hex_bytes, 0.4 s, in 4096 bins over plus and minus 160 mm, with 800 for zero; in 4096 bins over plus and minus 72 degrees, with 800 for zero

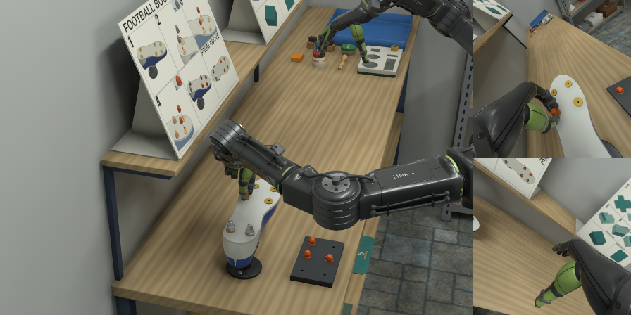R 273 713 1780, 0 100 0, -92 0 39, 96, tips 15 -12 123, 21 106 124, 4 106 125, -13 107 122, -28 104 102. L 19 931 1471, 0 100 0, -21 0 -98, 10, tips 15 -34 124, 23 -58 125, 7 -59 125, -10 -43 56, -22 -42 51. Base. Camera 1074, 0 49 87, 100 0 0

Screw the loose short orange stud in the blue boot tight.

8008008008008008000008008008008008008008008008008008008008008008007FF7FD7FA7FB7FB414D488018478018007C47FF8017CD801800800800800800800800800800
